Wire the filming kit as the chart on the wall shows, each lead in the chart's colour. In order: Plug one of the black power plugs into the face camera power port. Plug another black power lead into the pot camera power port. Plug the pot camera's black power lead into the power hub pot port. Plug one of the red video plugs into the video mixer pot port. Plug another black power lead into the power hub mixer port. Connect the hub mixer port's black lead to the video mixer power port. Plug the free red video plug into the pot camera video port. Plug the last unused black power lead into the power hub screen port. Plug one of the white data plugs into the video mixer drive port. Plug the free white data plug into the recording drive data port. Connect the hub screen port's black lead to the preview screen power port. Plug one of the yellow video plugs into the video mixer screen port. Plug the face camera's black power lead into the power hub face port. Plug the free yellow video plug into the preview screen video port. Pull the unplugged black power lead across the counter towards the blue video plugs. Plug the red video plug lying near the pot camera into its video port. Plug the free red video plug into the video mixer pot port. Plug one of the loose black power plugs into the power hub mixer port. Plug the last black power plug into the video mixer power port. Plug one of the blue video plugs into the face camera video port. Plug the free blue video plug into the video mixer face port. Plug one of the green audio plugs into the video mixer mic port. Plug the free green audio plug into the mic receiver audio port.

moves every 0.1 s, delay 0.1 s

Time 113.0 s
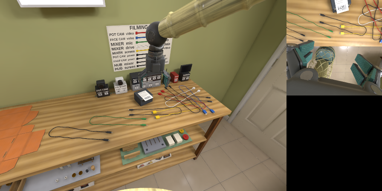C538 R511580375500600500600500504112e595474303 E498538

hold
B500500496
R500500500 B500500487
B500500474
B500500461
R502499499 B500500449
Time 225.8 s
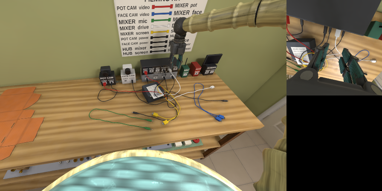C548 R555613421501600491600500505042e619515330 E503548

R556493490503528500500e534493470
R559495491503530500500e533492468
R559496490502530499500e530494470
R560497490502531498500e527495471
R559504490502530498500e524497473
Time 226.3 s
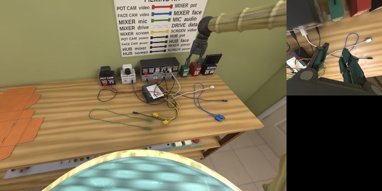C548 R586610417498600496588500453042e636512313 E503548

R558512490502530498500e521500477
R554521491502528497500e518504482
R551528492502526497500e515508488
R545533493501523497500e512510493
R538534494501519498500e509511498
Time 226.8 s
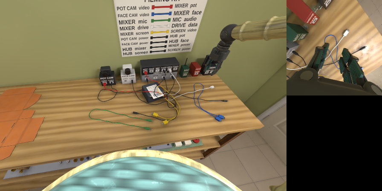C548 R617620412500600501552500414042e646515304 E503548

R529531495501515498500e506509500
R520524496500511498500e503507501
R511514497500506498500
R504505498500502499500
hold
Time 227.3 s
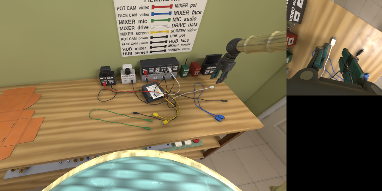C548 R629633410503600501532500405042e648519305 E503548

R499499500
hold
hold
R498509501500500500496
R496519503
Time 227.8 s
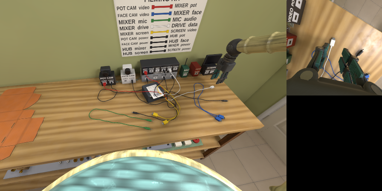C548 R629635410503600501532500405042e648519306 E503548

R495528504e497512513
R495531505e498515513
R497531503e498515512
R498527501e498512510
R498520500e498508507
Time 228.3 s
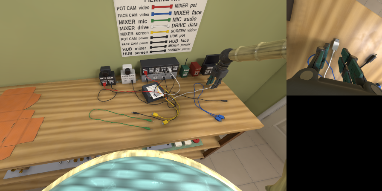C548 R627651412503600500532499405038e646527313 E503548

R499512500e499505504
R499506499e501504501
hold
hold
hold
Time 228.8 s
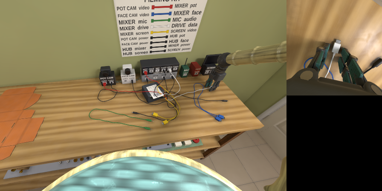C548 R627654412503600501532500405038e646528314 E503548

R499500500500500500490
R499500500500500500490
R499500499500500499463
hold
R500500500500500500500
hold
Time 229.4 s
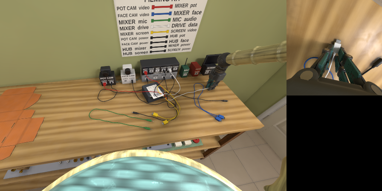C548 R627654412504600501532500405017e646528314 E503548

hold
hold
R497488500500497500500
R495477501500492500500
R490474507500477500500e502496495
